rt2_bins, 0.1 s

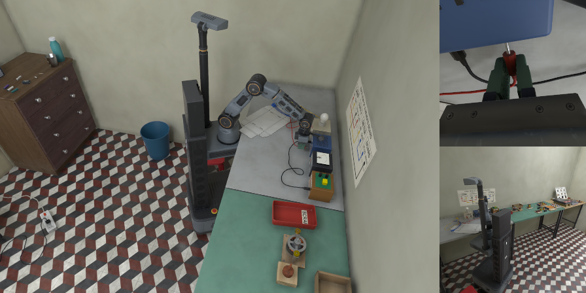R 434 -284 51, 5 -2 -100, -45 -89 0, 13. Base. Camera -318 -1351 1195, 17 71 -69, 97 -22 1

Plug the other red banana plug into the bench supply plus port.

0 128 128 128 128 128 128 255 128 128 128
